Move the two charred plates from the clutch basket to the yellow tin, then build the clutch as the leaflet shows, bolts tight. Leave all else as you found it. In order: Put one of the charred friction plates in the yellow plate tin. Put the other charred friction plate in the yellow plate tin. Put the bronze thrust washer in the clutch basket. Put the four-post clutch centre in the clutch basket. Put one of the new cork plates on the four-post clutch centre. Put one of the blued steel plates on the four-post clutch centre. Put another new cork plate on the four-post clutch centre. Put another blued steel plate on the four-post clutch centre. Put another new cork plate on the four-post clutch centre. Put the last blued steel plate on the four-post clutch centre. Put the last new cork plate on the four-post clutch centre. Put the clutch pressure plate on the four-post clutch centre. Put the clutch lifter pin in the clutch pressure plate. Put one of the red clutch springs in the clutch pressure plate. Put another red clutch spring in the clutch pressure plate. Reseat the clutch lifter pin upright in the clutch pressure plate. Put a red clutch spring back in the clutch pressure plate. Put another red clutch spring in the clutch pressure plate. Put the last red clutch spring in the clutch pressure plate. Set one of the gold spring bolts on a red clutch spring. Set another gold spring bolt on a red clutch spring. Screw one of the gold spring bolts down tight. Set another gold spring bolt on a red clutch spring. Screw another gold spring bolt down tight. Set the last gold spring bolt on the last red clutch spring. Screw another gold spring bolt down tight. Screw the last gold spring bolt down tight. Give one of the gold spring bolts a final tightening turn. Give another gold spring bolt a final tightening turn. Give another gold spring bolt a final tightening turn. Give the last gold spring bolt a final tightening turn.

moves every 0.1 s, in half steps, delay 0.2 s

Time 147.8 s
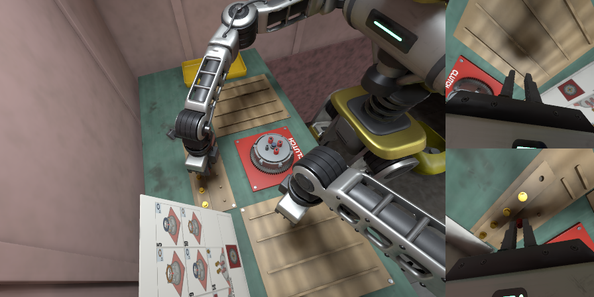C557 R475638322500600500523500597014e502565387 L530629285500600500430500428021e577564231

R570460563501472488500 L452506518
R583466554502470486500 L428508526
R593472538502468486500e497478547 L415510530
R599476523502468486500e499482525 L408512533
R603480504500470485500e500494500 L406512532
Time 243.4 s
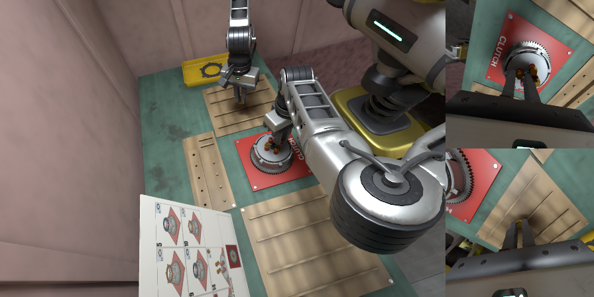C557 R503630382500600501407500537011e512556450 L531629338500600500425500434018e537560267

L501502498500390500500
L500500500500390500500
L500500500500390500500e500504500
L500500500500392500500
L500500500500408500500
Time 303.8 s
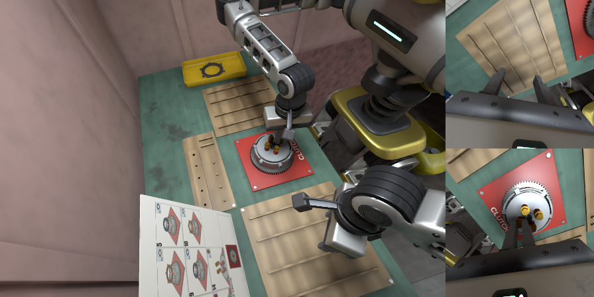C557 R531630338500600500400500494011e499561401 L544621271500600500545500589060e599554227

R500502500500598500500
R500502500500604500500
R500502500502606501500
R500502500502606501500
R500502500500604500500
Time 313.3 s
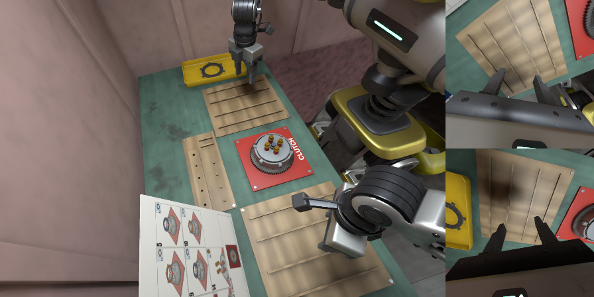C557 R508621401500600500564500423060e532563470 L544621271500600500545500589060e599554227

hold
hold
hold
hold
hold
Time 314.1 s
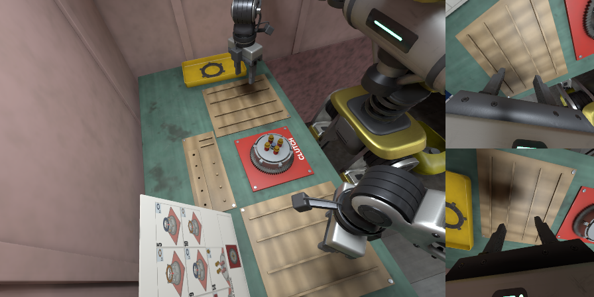C557 R507621401500600500563500423060e532563469 L544621271500600500545500589060e599554227

done
